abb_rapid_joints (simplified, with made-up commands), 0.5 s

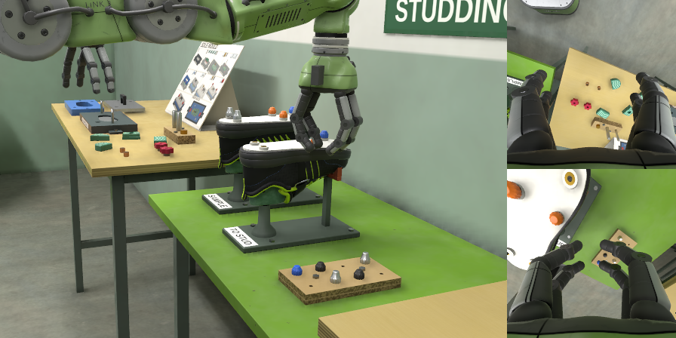R joints 13 9 75 20 133 130 -165, 571 -310 959, -1 1 -100, 25 -97 -1, 25, tips 18 -20 146, 18 20 147, -18 19 146, -18 -19 146. L joints 21 -9 83 45 105 165 -6, 484 350 1006, 0 0 -100, 0 100 0, 126, tips 18 74 147, 18 -74 147, -18 -74 147, -18 74 147. Torso joints 738. Base. Camera -193 -936 1159, 67 70 -24, 73 -69 2
T_ROB_R: MoveAbsJ [13.1,9.2,74.7,19.5,133.0,130.4,-165.0], v10, fine, tool0;
T_ROB_R: g_MoveTo 24.6;
T_ROB_R: Set_thumb [18.4,-20.2,146.5];
T_ROB_R: Set_index [18.4,20.3,146.7];
T_ROB_R: Set_middle [-18.4,19.5,146.5];
T_ROB_R: Set_ring [-18.4,-19.5,146.4];
T_ROB_L: MoveAbsJ [20.8,-9.4,82.8,44.9,104.7,165.1,-6.0], v10, fine, tool0;
T_ROB_L: g_MoveTo 126.1;
T_ROB_L: Set_thumb [18.4,74.0,146.6];
T_ROB_L: Set_index [18.4,-74.1,146.5];
T_ROB_L: Set_middle [-18.4,-74.1,146.5];
T_ROB_L: Set_ring [-18.4,74.1,146.5];
Set_torso [738.4];
Set_base [0.0,0.0,0.0];

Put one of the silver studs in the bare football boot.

T_ROB_R: MoveAbsJ [22.7,21.9,49.2,22.1,142.7,113.7,-147.4], v300, fine, tool0;
T_ROB_R: g_MoveTo 23.5;
T_ROB_R: Set_index [18.4,20.1,146.6];
T_ROB_R: Set_middle [-18.4,20.0,146.3];
T_ROB_R: Set_ring [-18.4,-19.1,146.1];
Set_base [0.0,0.1,0.0];
